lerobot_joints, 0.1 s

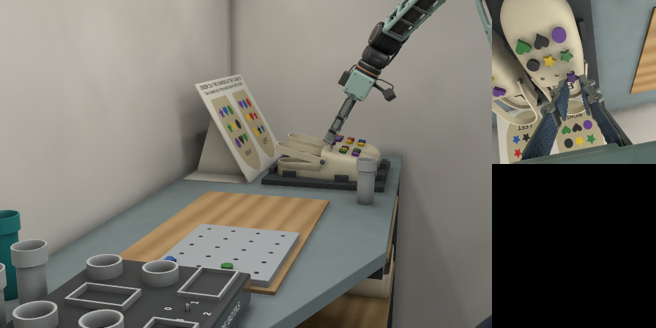R joints 32 19 -17 104 37 45 -71, 477 -332 134, 46 0 -89, 0 100 0, 20. Torso joints 234. Base. Camera 258 1241 401, 27 -94 -21, -96 -28 0
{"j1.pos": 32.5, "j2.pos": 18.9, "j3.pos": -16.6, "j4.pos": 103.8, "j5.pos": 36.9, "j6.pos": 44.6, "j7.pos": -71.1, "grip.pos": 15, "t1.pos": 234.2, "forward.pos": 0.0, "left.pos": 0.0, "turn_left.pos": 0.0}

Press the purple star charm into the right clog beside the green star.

{"j1.pos": 32.4, "j2.pos": 18.9, "j3.pos": -16.6, "j4.pos": 103.8, "j5.pos": 36.9, "j6.pos": 44.6, "j7.pos": -71.0, "grip.pos": 7, "t1.pos": 234.2, "forward.pos": 0.0, "left.pos": 0.0, "turn_left.pos": 0.0}
